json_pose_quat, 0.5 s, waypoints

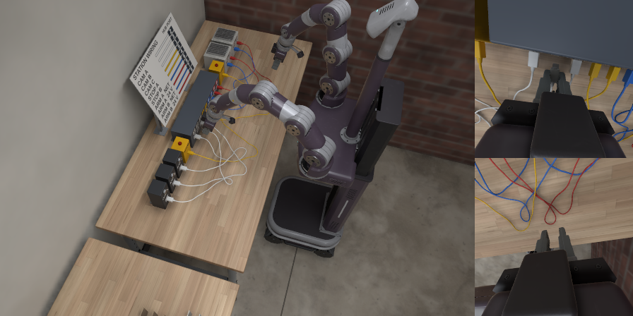R 350 -313 182, 21 0 -98, 0 -100 0, 22. L 579 72 61, 31 0 -95, -1 -100 0, 17. Base. Camera 132 1064 1551, 15 -50 -85, -96 -29 0
{"right": {"position": [0.350, -0.313, 0.182], "rotation": [0.001, 0.994, 0.001, 0.105], "gripper": 0.022}, "left": {"position": [0.579, 0.072, 0.061], "rotation": [0.000, 0.988, -0.005, 0.156], "gripper": 0.017}, "base": [0.000, 0.000, 0.000]}

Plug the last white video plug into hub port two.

{"right": {"position": [0.349, -0.313, 0.182]}, "left": {"position": [0.582, 0.074, 0.059], "rotation": [0.001, 0.988, -0.004, 0.157], "gripper": 0.000}}
